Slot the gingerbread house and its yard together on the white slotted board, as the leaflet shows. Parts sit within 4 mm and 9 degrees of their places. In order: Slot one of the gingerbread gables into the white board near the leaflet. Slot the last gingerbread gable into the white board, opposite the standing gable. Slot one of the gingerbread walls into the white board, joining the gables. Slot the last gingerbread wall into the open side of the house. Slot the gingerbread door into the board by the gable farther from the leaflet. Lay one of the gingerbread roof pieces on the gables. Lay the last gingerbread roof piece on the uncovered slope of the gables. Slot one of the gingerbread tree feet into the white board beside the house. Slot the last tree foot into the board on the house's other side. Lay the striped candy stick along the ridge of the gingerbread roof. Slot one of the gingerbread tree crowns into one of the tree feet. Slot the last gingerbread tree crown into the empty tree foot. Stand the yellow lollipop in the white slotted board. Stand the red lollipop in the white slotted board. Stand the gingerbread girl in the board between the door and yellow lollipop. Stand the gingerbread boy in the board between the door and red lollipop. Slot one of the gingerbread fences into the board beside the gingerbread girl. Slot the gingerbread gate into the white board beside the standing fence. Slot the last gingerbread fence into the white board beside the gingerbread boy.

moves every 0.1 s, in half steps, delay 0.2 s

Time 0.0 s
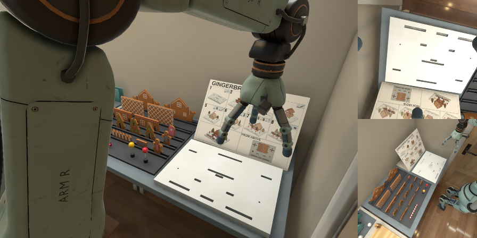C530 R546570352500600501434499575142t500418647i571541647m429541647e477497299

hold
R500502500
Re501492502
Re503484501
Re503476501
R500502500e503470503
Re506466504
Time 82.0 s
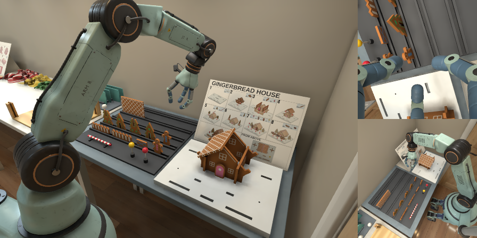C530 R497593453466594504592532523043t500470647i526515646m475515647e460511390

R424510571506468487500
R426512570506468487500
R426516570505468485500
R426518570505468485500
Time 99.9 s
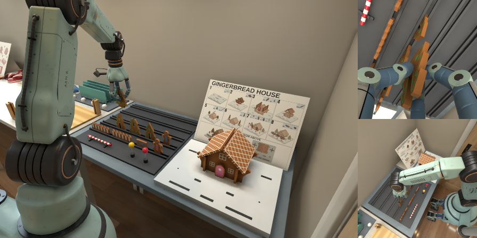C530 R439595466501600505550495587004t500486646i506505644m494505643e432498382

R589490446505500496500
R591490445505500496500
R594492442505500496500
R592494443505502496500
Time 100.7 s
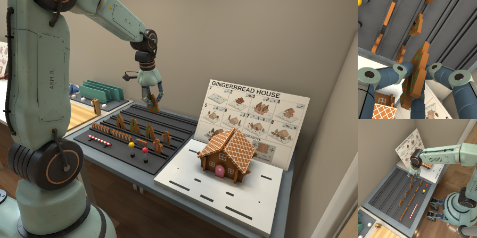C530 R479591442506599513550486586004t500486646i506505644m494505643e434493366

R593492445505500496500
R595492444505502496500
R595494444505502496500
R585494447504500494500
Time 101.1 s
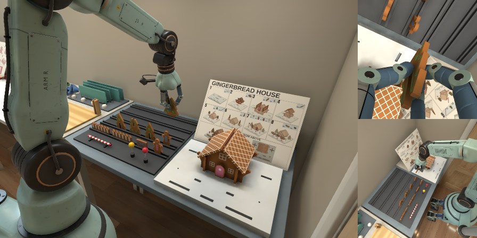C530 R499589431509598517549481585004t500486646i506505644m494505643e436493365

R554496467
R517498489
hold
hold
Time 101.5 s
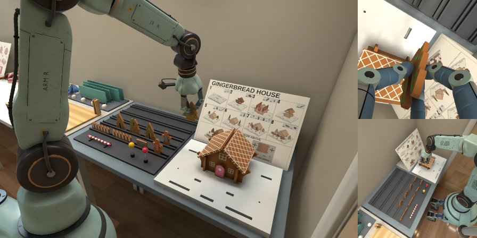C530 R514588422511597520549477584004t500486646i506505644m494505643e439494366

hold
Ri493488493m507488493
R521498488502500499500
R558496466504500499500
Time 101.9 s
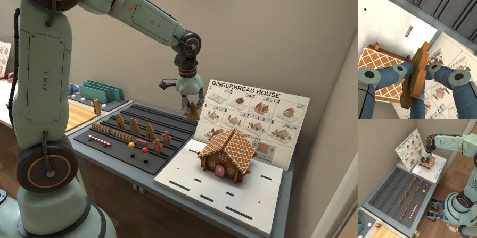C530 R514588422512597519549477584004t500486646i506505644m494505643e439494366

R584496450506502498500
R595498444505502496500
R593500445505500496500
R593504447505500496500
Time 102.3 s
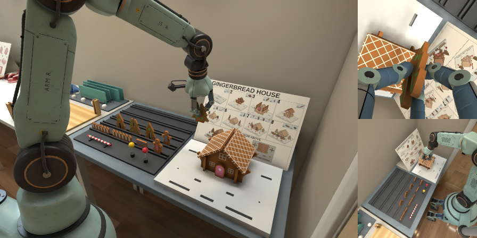C530 R527587414513597522549474583004t500486646i506504644m494504643e447495366

R593508447
R594514448503500497500
R593524451503500497500t500517491m506488494
R589534452
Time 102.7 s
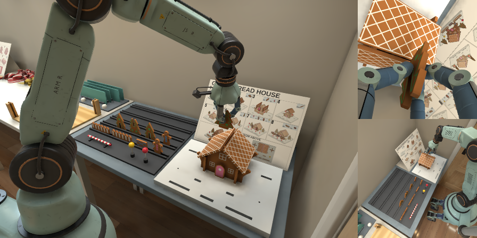C530 R547588403514596525549471582004t500486646i506504644m493504643e461500366

R586546456501502497500i494487494
R581556460
R574564464
R567576469
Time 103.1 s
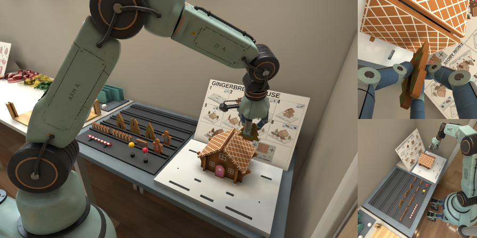C530 R566596393515595527549469582004t500486646i506504644m493504643e477510364

R556586477
R541596483
R524588489
R511570496
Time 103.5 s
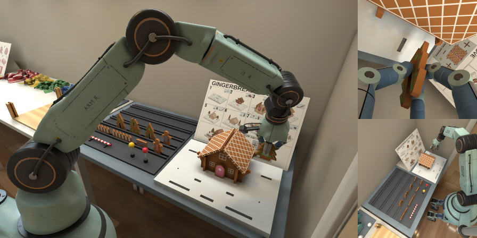C530 R580613386515595527549469582004t500486646i506504644m493504644e492522363

R503542501
R498520501
hold
hold
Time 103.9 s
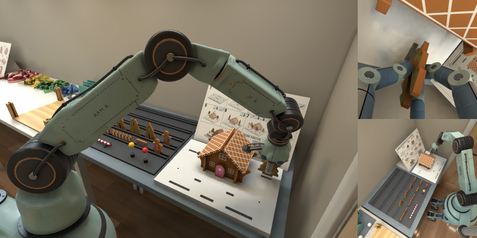C530 R582627385516595527549469582004t500486646i506504644m493504644e496527363

hold
R500504500t500518490i495487494m505488495
R499508498
R499510496
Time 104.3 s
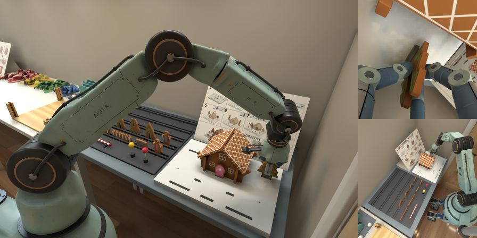C530 R582627385516595527549469582004t500486646i506504644m493504644e495527363

R498506494497500499500
R498504494
R497504497494500502500t500515492i486492490m513492490
R501506504486500509500
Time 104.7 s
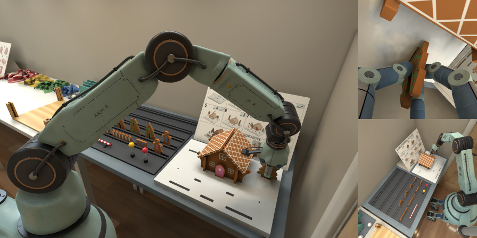C530 R582628384516595526549470582004t500486646i507504644m493504644e496527363

R507506512478500515500
R511508517472500517500
R513508517472500517500
R512506515473500514500
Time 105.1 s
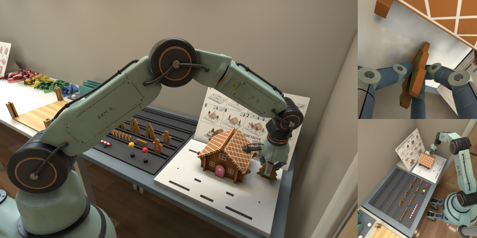C530 R583630386507599512550486585003t500486646i506505644m494505643e499533367

R509506514477502513500
R503504509486500507500
hold
hold
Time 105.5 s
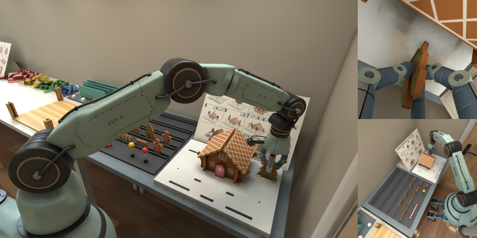C530 R584631388498600496551505586003t500486646i506505644m494505643e504544372

Rt500511495i490493493m509494494
R501498502t500504498i497498498m503498498
Rt500499500i501500500m499500500
R500494500t500497500i503501500m497501500
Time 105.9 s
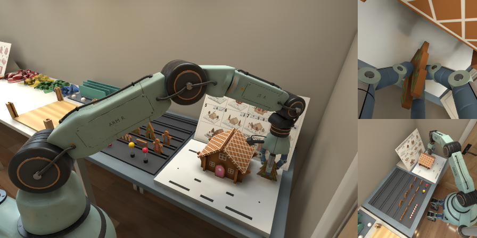C530 R584631388498600495551505586004t500486646i506505644m494505644e504544372

R500480500t500495500i504502500m496502500
R500466500t500483500i517509502m483509502
R500458500t500481500i520511502m480511502
R500456500t500487500m483509502
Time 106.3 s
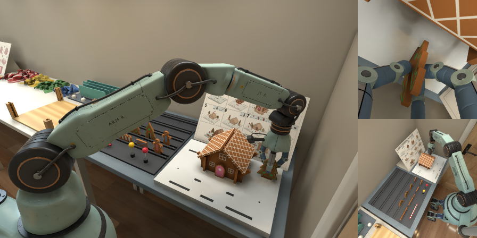C530 R584627388498600496551505586017t500479646i511508645m489508644e503543371

R500456500i510505501m490505501
R498458501
R489456504
R476452511
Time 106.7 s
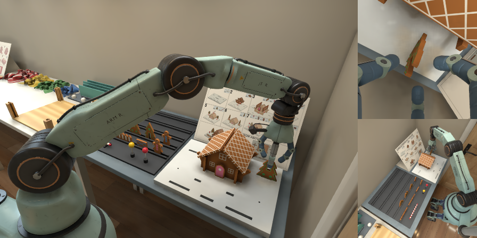C530 R584617388499600496551504586050t500466646i528517646m472517646e502540371

R453448524i501500500
R431444534
R417446541
R413454547
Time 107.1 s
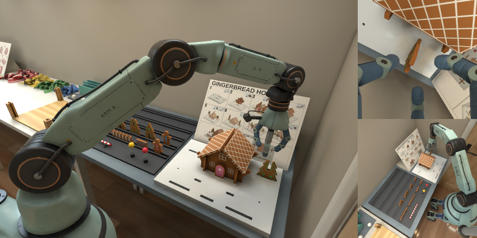C530 R575606393499600496551504586051t500466646i529517647m471517646e493528373

R412466549501500502500
R410474552
R409482555503500501500
R408488557
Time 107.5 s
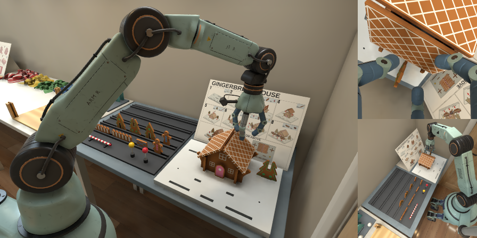C530 R555598403499600496551504586052t500466646i529517647m471517646e478514376

R409494555
R408498557
R408504557
R410508556
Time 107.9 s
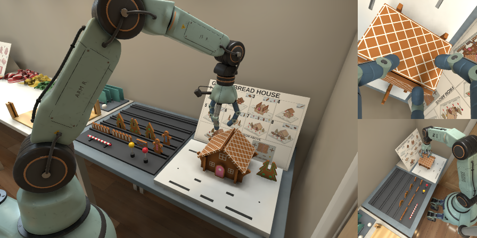C530 R535597416499600497551503586052t500466646i529517647m471517646e464506378

R412510556502498499500
R412512556
R410514556503500501500
R409516555
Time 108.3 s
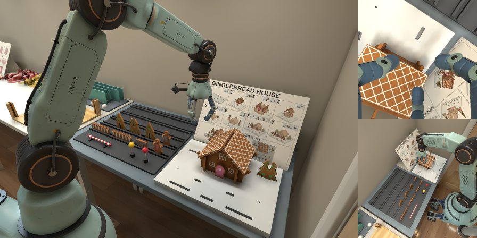C530 R516599428500600497550502586052t500466646i529517647m471517646e454502379

R410518552503500501500
R409520555
R407522553
R406522552503498501500
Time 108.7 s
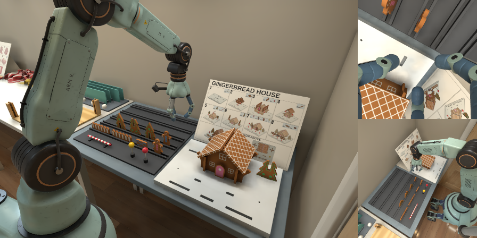C530 R496603440500600498550501586052t500466646i529517647m471517646e447501381

R409522548
R408524546
R408526545
R407528543503500501500
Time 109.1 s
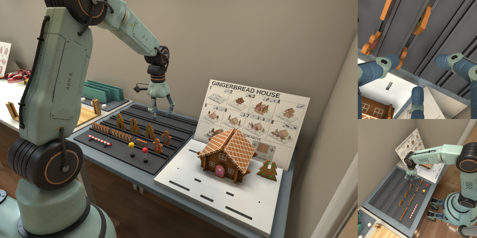C530 R476608450500600499550501587052t500466646i529517647m471517646e442501384

R406528541
R409526538
R426522531
R450516520
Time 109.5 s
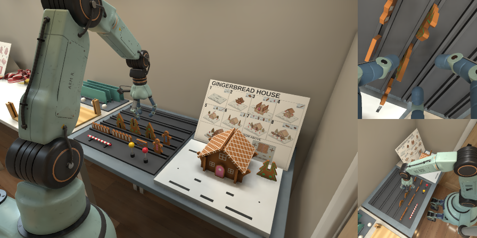C530 R456614459500600500550500587052t500466646i529517647m471517646e438503390

R474510510
hold
hold
hold
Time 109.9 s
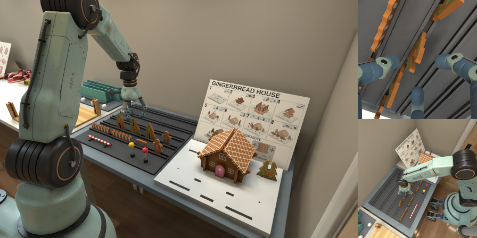C530 R449616462500600500550500587052t500466646i529517647m471517646e436504392

R501518502t500511500i490494500m509494500
R501536502
R500546500t500511500i489494500m510494500
R500548500t500511500i489494500m510494500
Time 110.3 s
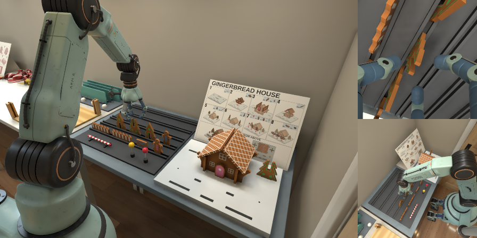C530 R449620462500600500550500587038t500473646i523514647m477514647e436505394

R502546499t500511500i489494500m510494500
R502540499t500507500i498498499m505497500
R500526500t500505498i493496496m507496497
Rt500509495i487492492m513493493
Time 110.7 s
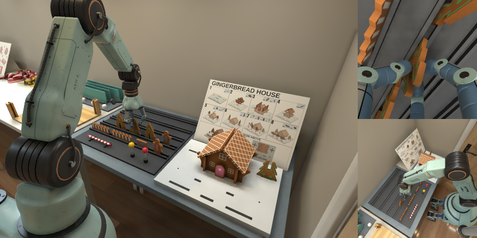C530 R449630462500600500550500587014t500485647i512508647m487508647e438509399

Rt500515492i480488488m519489488
Ri484489490
Rt500515492i489490492m511491492
Ri490490493m510491493
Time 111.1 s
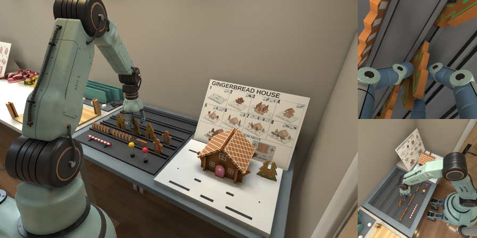C530 R449631462500600500550500587004t500487645i506505643m494505643e438509399

Rm509490493
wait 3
Ri491489493m509489493
hold
hold
Ri491488493m508488493
hold
R500498500
R500484500
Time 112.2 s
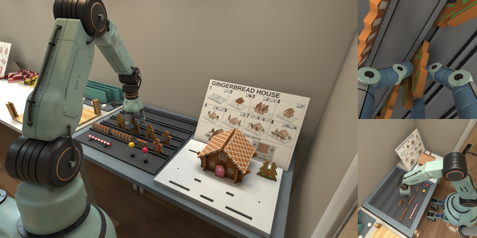C530 R449631462500600500550500587004t500486646i506504644m493504644e438509399

R502468499i493488493m507489493
R504460501
R513460502
R536458506503500497500
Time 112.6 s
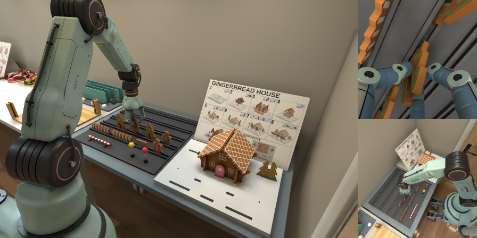C530 R449625462500600500550500587003t500485646i505504644m493504644e437507396

R560456506505500496500i494488494m506489494
R578460499507502495500
R588466489509502495500
R588476474511500494500t500517491i495488494m505488494
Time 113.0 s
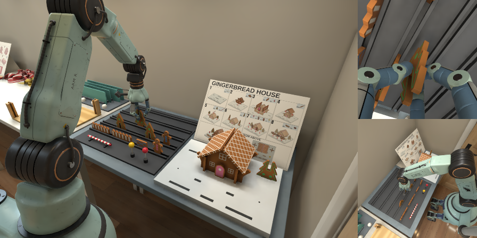C530 R461616463502600504550496586003t500485646i505504644m493504644e439504392

R587486458512500491500
R586496445512500491500
R582502438512500491500t500517490i496487494m504488494
R581510432512500491500
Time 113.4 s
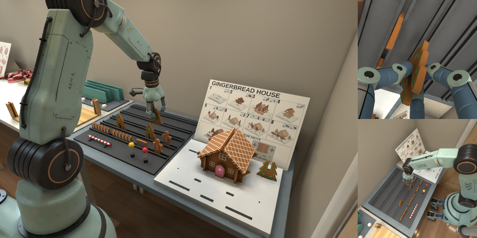C530 R480613455507599512550486586003t500485646i505504644m493504644e443501384

R577514431512502491500
R576518434512502493500t500518490i497487494m504489495
R578522433511500494500
R578526433508500493500
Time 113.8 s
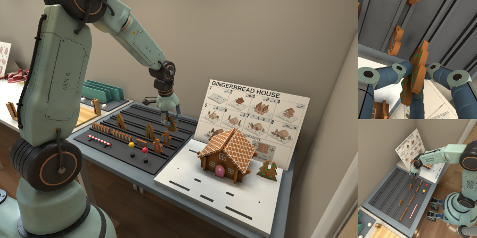C530 R497615441512597522549475583003t500485646i505503644m493503644e446499378

R575526436506500493500
R563528445505500496500
R548530457
R528528477
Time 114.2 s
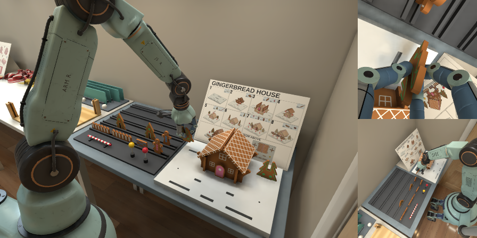C530 R513621428515595527549469582004t500485646i506503644m493503644e453500376

R512526491
R501516497
hold
R500500500
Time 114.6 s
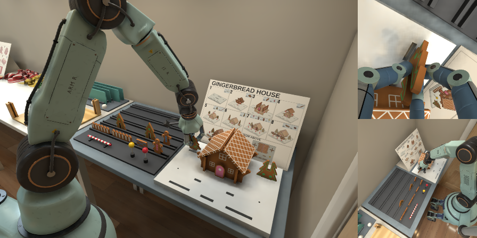C530 R517626424515595527548469582004t500485646i506503644m493503644e457503377

Rt500519489i498488495
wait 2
R499502496499500498500
R495506493
R495506491
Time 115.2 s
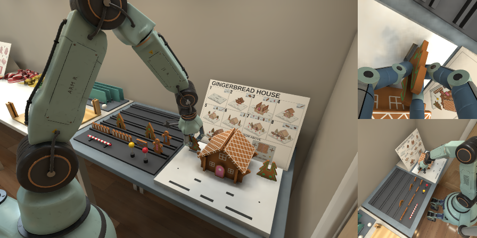C530 R517626424516595527548469582004t500485646i506503644m493503644e457503377

R495506493
R496506495
R499506498497500503500
R502504506486500509500
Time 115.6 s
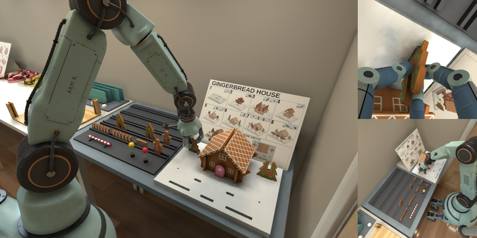C530 R516628423516595527548469582004t500485646i506503644m493503644e457502377

R507506512476500515500
R510508516472500517500
R513508517471500515500
R512508515473500514500
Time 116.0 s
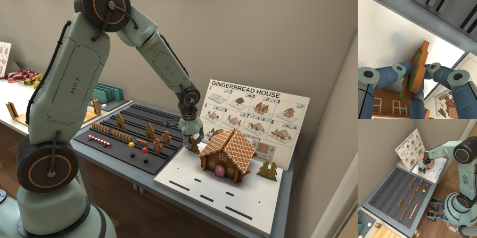C530 R517629424509598516550482585004t500485646i506504644m493504644e461506382

R509506514477500513500
R505502509488500507500
hold
R500500500500500500500
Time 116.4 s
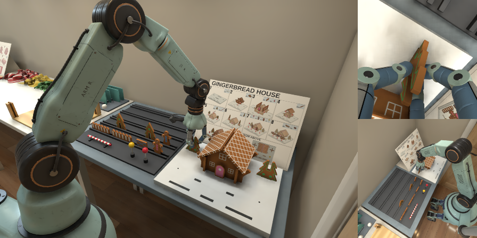C530 R519630427499600497551503586004t500485646i506503644m493503644e466512388

hold
Rt500515492i496494497m503492497
Rt500505498i499497499m501497499
R500498500t500499500i501500500m499500500
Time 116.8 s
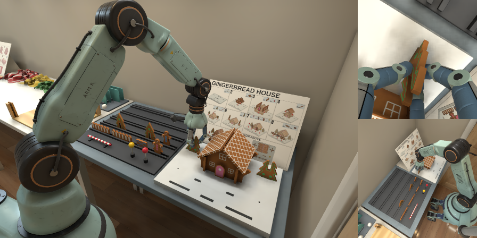C530 R519630427499600497551503586004t500485646i506503644m493503644e466513388

Rt500497500i503501500m497501500
R500494500t500495500i505502500m495502500
R500480500t500484499i519510501m482510501
R500466500t500484500i519510502m482510502
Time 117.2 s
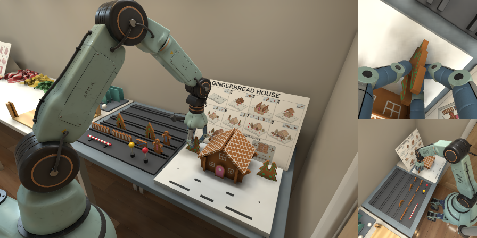C530 R519630427499600497551503586008t500482646i507505644m492505644e466512388

R500458500t500492500i514508502m487508502
R500458500
R500458500
R496462501i501501501
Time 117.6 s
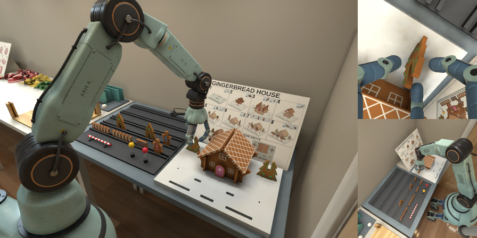C530 R519623427499600497551503586043t500468646i525514646m475514646e463509385

R485468501m499501500
R469472503
R439480503
R413484506
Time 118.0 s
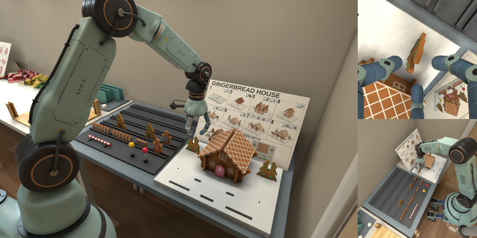C530 R517615427499600497551503586044t500470646i526515647m474515646e458506383

R399490509
R395496511
R395502511
R394506513501500502500
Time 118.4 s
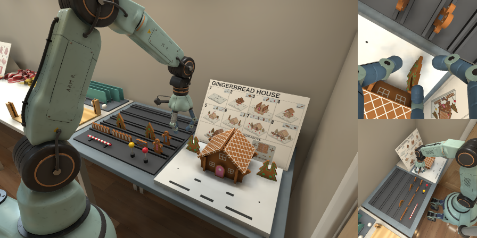C530 R498612428499600497551503586045t500470646i526515647m474515646e447499378

R393510516503500501500
R393514516
R397518516
R397522521
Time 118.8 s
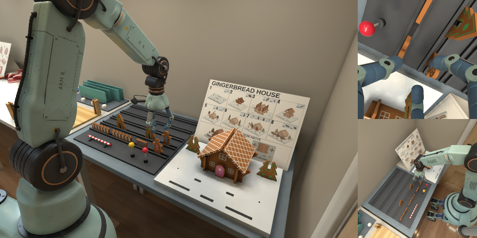C530 R475613431500600498551502586045t500470646i526515647m474515646e438496375

R399524522503500501500
R398528523
R398530523
R402532523501498502500
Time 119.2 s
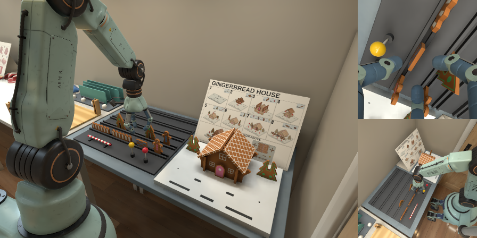C530 R453618436500600499551501586045t500470646i526515647m474515646e434496376

R398532525503498501500
R399532526
R402532523
R406530524
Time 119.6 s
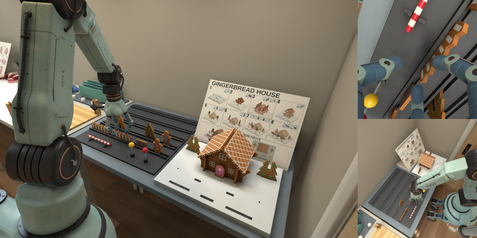C530 R431625440501600499550500587045t500470646i526515647m474515646e430499383

R422524520
R443518514
R470510507
hold
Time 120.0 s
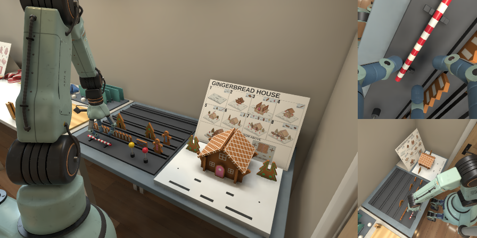C530 R413631445501600499550500587045t500470646i526515647m474515646e424502390

hold
hold
R500514500t500505501i494497500m504497501
R500528500t500511501i489494500m510494501
